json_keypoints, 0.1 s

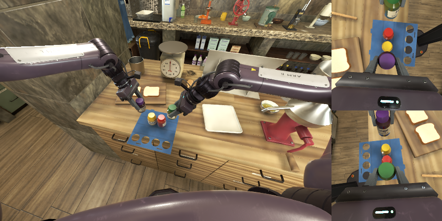R 486 -91 146, 22 53 -82, 93 -38 0, 48. L 552 69 148, -15 -37 -92, -93 37 0, 49. Base. Camera 132 -14 585, 63 -8 -77, -12 -99 0
{"right": {"points": [460.4, -155.1, 244.5, 454.7, -78.5, 146.2, 518.1, -104.5, 146.2]}, "left": {"points": [570.2, 113.7, 257.4, 520.5, 81.5, 147.6, 584.2, 56.4, 147.4]}, "base": [0.0, 0.0, 0.000]}

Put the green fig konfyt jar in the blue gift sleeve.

{"right": {"points": [461.5, -151.9, 245.1, 460.4, -77.4, 146.6, 514.6, -99.6, 146.6]}, "left": {"points": [571.6, 117.3, 257.0, 526.4, 82.9, 147.3, 581.0, 61.5, 147.2]}}
